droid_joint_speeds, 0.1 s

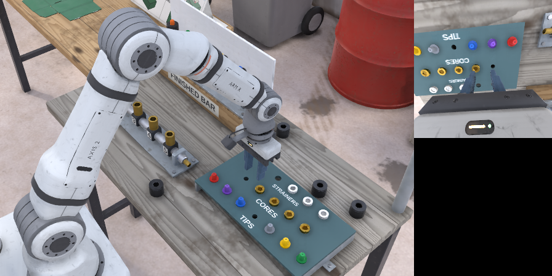R joints 4 28 109 1 43 -8, 556 -35 103, -1 1 -100, -6 100 1, 34. Torso joints 517. Base. Camera -29 -668 1048, 41 59 -70, 82 -58 -1

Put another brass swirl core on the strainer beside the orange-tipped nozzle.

[0.11, 0.16, -0.04, 0.00, -0.12, -0.11, 0.69, 0.000, 0.000, 0.000, 0.00]
